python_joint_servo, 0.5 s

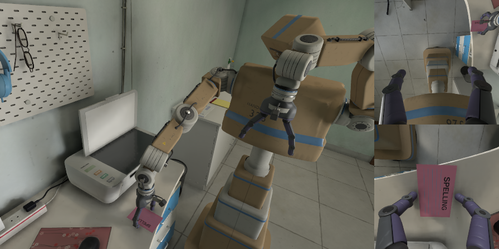R joints 73 10 -116 18 -62 20 107, 493 -337 765, 1 0 -100, 100 -1 1, 79, tips 0 -49 146, 0 46 146. L joints 152 -16 -126 77 -43 68 -76, 346 -3 1188, 0 0 -100, 0 -100 0, 126, tips 0 75 146, 0 -74 147. Torso joints 534. Camera 946 -9 1519, -80 -35 -49, -46 88 12
right.servo_j([1.269, 0.183, -2.016, 0.318, -1.081, 0.344, 1.874])
right.gripper.move(0.079)
right.move_thumb(0.000, -0.049, 0.146)
right.move_index(0.000, 0.046, 0.146)
left.servo_j([2.653, -0.275, -2.195, 1.346, -0.746, 1.187, -1.329])
left.gripper.move(0.126)
left.move_thumb(0.000, 0.075, 0.146)
left.move_index(0.000, -0.074, 0.147)
torso.move(0.534)

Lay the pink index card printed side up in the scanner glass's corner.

right.servo_j([1.255, 0.167, -2.087, 0.306, -1.045, 0.401, 1.913])
right.gripper.move(0.059)
right.move_thumb(0.000, -0.037, 0.139)
right.move_index(0.000, 0.037, 0.142)
left.servo_j([2.654, -0.274, -2.194, 1.347, -0.747, 1.187, -1.329])
